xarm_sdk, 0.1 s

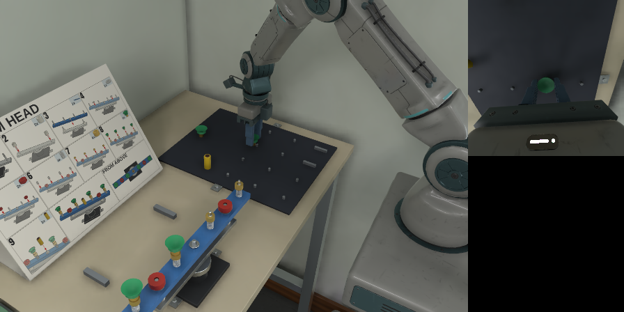R 563 -158 24, -1 1 -100, -1 -100 -1, 32. Base. Camera 97 761 738, 40 -69 -60, -86 -51 2
arm.set_servo_cartesian([562.6, -158.3, 24.3, -179.6, 0.4, -0.4])
arm.set_gripper_position(247)
base.move(0.0, 0.0, 0.0)

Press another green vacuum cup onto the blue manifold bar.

arm.set_servo_cartesian([562.6, -158.4, 24.4, -179.6, 0.4, -0.4])
arm.set_gripper_position(0)
base.move(0.0, 0.1, 0.0)
